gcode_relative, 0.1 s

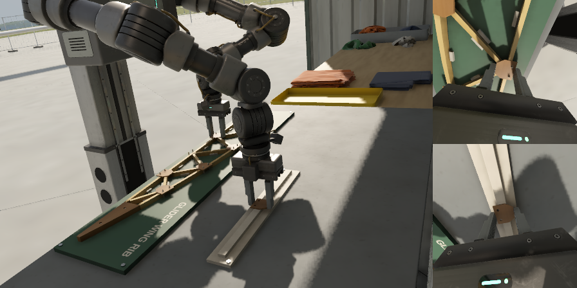R 587 -174 27, 0 0 -100, 100 8 0, 38. L 223 182 36, 0 0 -100, -100 -7 0, 38. Base. Camera 997 -865 498, -56 75 -36, 82 55 -13

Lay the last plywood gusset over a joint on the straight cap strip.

T1 G91 G1 X0.0 Y0.0 Z0.0 A0.0 B0.0 C0.0 S0.0
T2 G91 G1 X0.0 Y0.0 Z0.0 A0.0 B0.0 C0.0 S52.9
